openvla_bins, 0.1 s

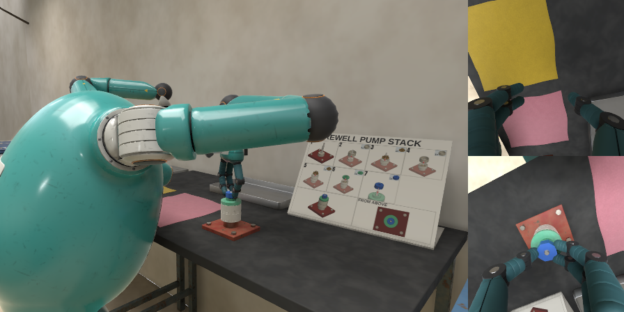R -6 100 936, -1 99 16, -44 -15 88, 20, tips 0 -19 144, 12 20 146, -12 17 145. L -283 -20 1337, -1 99 15, 85 -7 52, 68, tips 0 43 145, 12 -42 146, -12 -42 146. Base. Camera 356, 1 -99 -15

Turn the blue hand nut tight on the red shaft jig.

128 128 128 128 166 136 11 128 125 130 128 131 130 128 131 130 128 128 128 128 128 128 140 128 128 128 128 128 128 128 128 128 128 128 128
